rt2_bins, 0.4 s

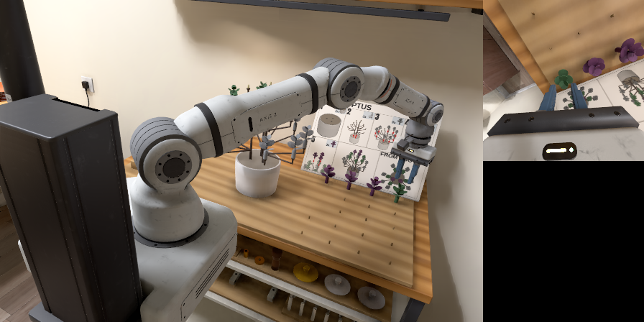R 661 -460 961, 5 -2 -100, 34 94 0, 29. Base. Camera -368 -353 1466, 80 36 -48, 44 -90 5

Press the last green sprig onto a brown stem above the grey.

0 129 127 128 128 128 129 188 128 128 128
